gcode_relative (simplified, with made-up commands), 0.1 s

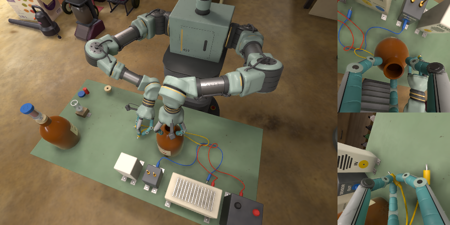R 550 -137 46, 70 -7 -71, -71 7 -71, 9, tips 0 -10 145, 13 6 146, -12 5 146. L 550 23 209, 7 -6 -100, 76 -64 10, 59, tips 0 38 146, 32 -19 147, -32 -19 146. Base. Camera 828 139 850, -47 -20 -86, -34 94 -3

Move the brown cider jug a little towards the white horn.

T1 G91 G1 X0.0 Y0.0 Z0.0 A0.0 B0.0 C0.0 S0.0
T2 G91 G1 X-0.2 Y-0.4 Z1.1 A0.0 B0.0 C0.0 S60.5
